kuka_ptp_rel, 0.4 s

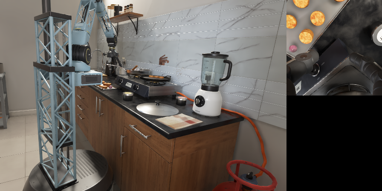R joints -45 24 -12 110 2 45 7, 566 339 996, 5 -4 -100, 90 44 2, 58, tips 0 -42 176, 30 124 158, 0 39 178, -30 125 157. Torso joints 481. Base. Camera -464 -1168 1157, 68 69 -23, 72 -69 7

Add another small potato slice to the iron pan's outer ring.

PTP_REL {A1 0.50, A2 3.53, A3 4.14, A4 6.87, A5 2.69, A6 -10.13, A7 -2.66}
GRIP(58.3)
